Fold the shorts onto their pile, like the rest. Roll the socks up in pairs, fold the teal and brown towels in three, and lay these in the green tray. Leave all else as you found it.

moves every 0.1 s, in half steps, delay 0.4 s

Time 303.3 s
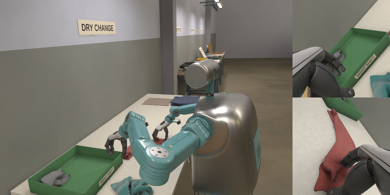C515 R521677625496600499402496478054t515512625i521581626m504582625e617620638 L463625486493600505585509449043t515482624i521425625m504424626e506589401

Rt501499500
hold
Rt500505500i500495500m500495500
hold
R498506499i500495500m500495500
Rt500504500i500495500m500495500
Rt500504500i500494500m500495500
Rt500504500i500494500m500495500
Rt500504500i500494500m500495500
Rt500505500i500494500m500495500
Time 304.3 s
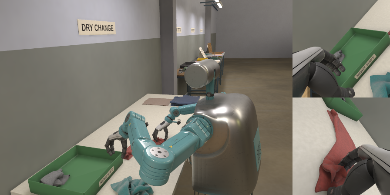C515 R521677624496600499402496478048t515515624i521578626m504578625e616620638 L463625486493600505585509449043t515482624i521425625m504424626e506589401

R502508501i500494500m500495500
Rt500505500i500493500m500495500
Rt500505500i500493500m500495500
Rt500505500i500493500m500495500
Rt500505500i500493499m500495500
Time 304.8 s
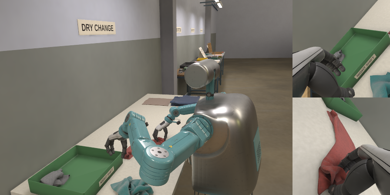C515 R520677624496600499402496478035t515520625i521570626m504571625e616620638 L463625486493600505585509449043t515482624i521425625m504424626e506589401

Rt500505500i500492499m500495500
Rt500505499i500493499m500495500
Rt500505500m500496500
Rt500505500i500495500m500496500
Rt500504500i500495500m500496500
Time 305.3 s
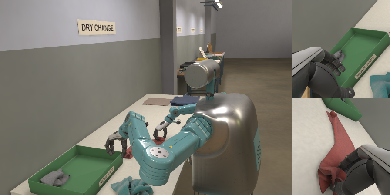C515 R520677624495600499402495478020t515527625i521562626m504563625e616620638 L463625486493600505585509449043t515482624i521425625m504424626e506589401

Rt500506500i500495500m500496501
Rt500507499i500500499m500496500
Rt500508499m500495500
Rt500503499m500494499
Rt500508498i500495499m500498499
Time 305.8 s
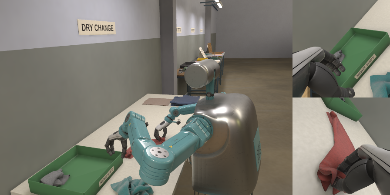C515 R520676625495600499402495478008t515533625i521555626m504556625e616620638 L463625486493600505585509449043t515482624i521425625m504424626e506589401

Rt501519493i499488496m500495497
R503508499t503529488i499482493m500492495
Rt503531486i499481491m501491495
Rm501491495
Ri495484492
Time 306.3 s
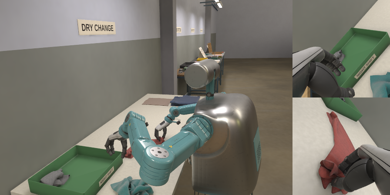C515 R520676625495600499402495478004t515534625i521555625m504553626e616620638 L463625486493600505585509449043t515482624i521425625m504424626e506589401

R500508500i500482492
hold
hold
R500508500t504531486
Rm500491496
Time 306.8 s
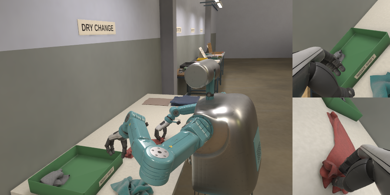C515 R520677624496600499402496478002t514536625i520552625m504553625e616620638 L463625486493600505585509449043t515482624i521425625m504424626e506589401

R497508501
hold
R498506499
hold
R498508499
hold
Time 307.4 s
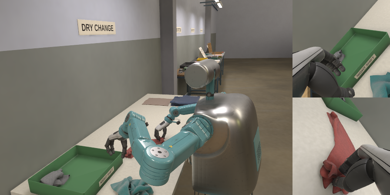C515 R520677624496600499402496478002t514536625i518552625m503553625e616621638 L463625486493600505585509449043t515482624i521425625m504424626e506589401

R497506501
hold
hold
R498508499
hold
R498506499
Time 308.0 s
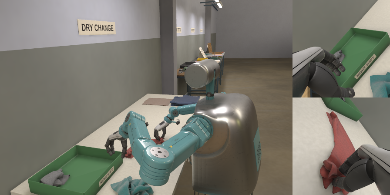C515 R519677624496600499402496478002t513536625i518552625m503553625e615621638 L463625486493600505585509449043t515482624i521425625m504424626e506589401

R500506500
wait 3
R500508500
hold
hold
R511498505
R524492511
R536492518m502490495
R541494521
R546496524
R551498525
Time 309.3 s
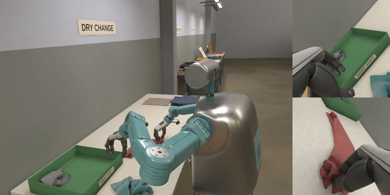C515 R520676624496600499402496478002t514536625i518552625m503553625e615621638 L463625486493600505585509449043t515482624i521425625m504424626e506589401

R554500527
R554500527
R549500524
R543502522
R538510519
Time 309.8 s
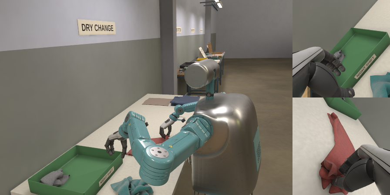C515 R531675630496600499402496478002t514536625i518552625m506553625e626614638 L463625486493600505585509449043t515482624i521425625m504424626e506589401

R532516517
R518512510
R508506503
R503506499499500497500
hold
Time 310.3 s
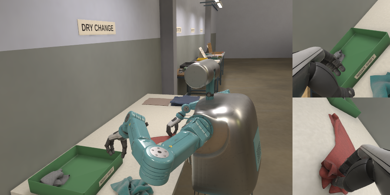C515 R543676636496600499402496478002t514536625i518552625m506553625e636606637 L463625486493600505585509449043t515482624i521425625m504424626e506589401

hold
R503506499t505530487m499491496
R507506500t503519492i502491495m499499498
R509506501t502496499i502513501m499515501
R507506500t501480500i502526501m500521501
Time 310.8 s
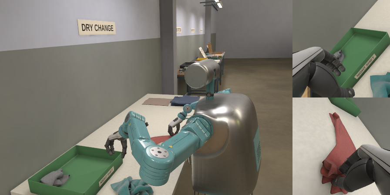C515 R546676638496600499402496479002t514536625i518552625m506553625e637605637 L463625486493600505585509449043t515482624i521425625m504424626e506589401

R507506500t501475500i501523500m500519500
R507504500i501522499m500520500
R506504502t500492500i501515499m500515500
R504504501i501511499m500511500
R507502500m500506500
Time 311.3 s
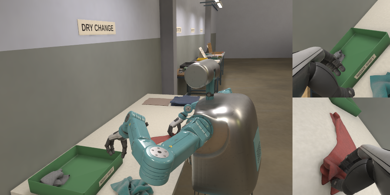C515 R547677638496600499402496479017t515532624i520563626m504564625e638604636 L463625486493600505585509449043t515482624i521425625m504424626e506589401

R507502500i500502500m500503500
R506502502i500499500m499500500
R506502502i500494501m500498501
R506502502i500493501m500497501
R506502502i500493501m500497501
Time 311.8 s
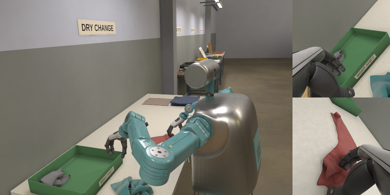C515 R549677638497600499402497479057t515515624i522587624m504586624e639603636 L463625486493600505585509449043t515482624i521425625m504424626e506589401

R507504500i500495501m500497501
R509504501i500496500m500497500
R509504501m500497500
R508504503m500497500
R504504501
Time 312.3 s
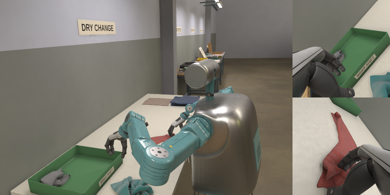C515 R551677639496600499402496479052t515514624i521580625m504583625e640601636 L463625486493600505585509449043t515482624i521425625m504424626e506589401

Ri499499500
hold
hold
hold
R502488501i501500500
R502470501
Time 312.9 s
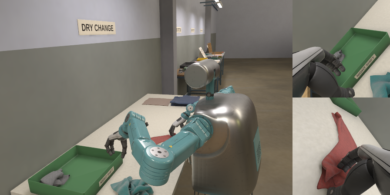C515 R552677639496600499402496479049t515514625i521578625m504579625e641600636 L463625486493600505585509449043t515482624i521425625m504424626e506589401

R503454499499500502500i500501500
R507450500499500504500t500501500m500501500
R511454502499500504500
R512462503499500504500i500501500
R508478503
hold
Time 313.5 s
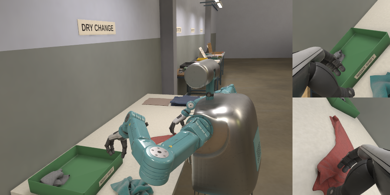C515 R553670639496600499402496479050t515514625i521578625m504579625e642597635 L463625486493600505585508449043t515482624i521425625m504424626e506589401

hold
hold
R501512498500502500500t500505500i500495500m500495500
R502522497500504500500
R503532495498508499500t500505500i500495500m500495500
R502536497500508500500t500504500m500499500
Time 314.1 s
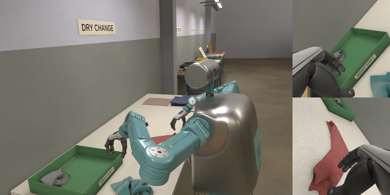C515 R554663639493600499403493479050t515514625i521579625m504579625e646591633 L463625486493600505585508449043t515482624i521425625m504424626e506589401

R501538498500506500500t501512498i500493499m500496499
R500536500500504500500t500502500i500498500m500499500
R500532500t500498500i500501500
R501528498500502500500
R503516499
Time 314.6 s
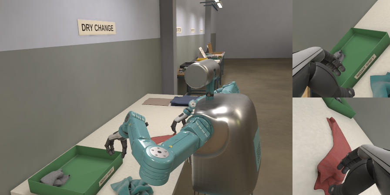C515 R555669639493600499402493483039t515520625i521574625m504574625e645593634 L463625486493600505585509449043t515482624i521425625m504424626e506589401

hold
R500502500
hold
Rt499499500
Rt499502500i500498500m500497500
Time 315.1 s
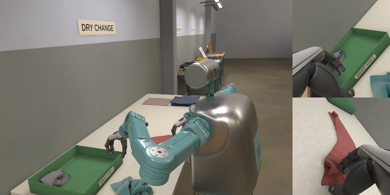C515 R555677638493600499401493486036t516521624i521573625m504573625e644596634 L463625486493600505585509449043t515482624i521425625m504424626e506589401

R499504502t500505500i500496500m500495500
R497504501i500496500m500495500
R497504501t500504500i500496500m500495500
R496504499t500504500i500496500m500495500
Rt500504500i500496500m500495500
R497504501t500504500i500496500m500495500
R497504501500500500500t500504500i500496500m500495500
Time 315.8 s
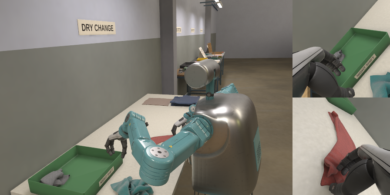C515 R555677639493600499401493486030t515524624i521570625m504569625e643596634 L463625486493600505585509449043t515482624i521425625m504424626e506589401

Rt500504500i500496500m500495500
R498504499t500504500i500496500m500496500
R498506499t499505500i500496500m500496500
R498506499t499505500i500496500m500496500
Rt499505500i500496500m500496500
